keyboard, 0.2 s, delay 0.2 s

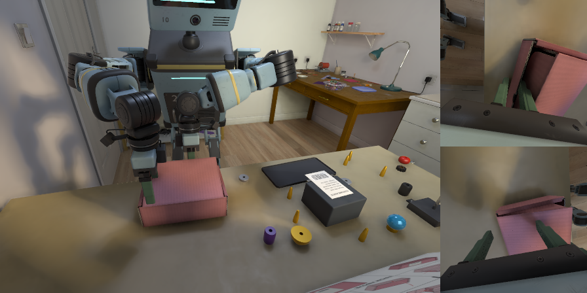R -170 361 426, 0 100 0, -18 -1 98, 90. L -87 401 572, 2 99 -16, 19 -16 -97, 22. Base. Camera 476, 1 49 87, 100 -2 0

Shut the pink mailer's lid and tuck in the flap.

R> a1 f9 w1 L> a1 r22 w10
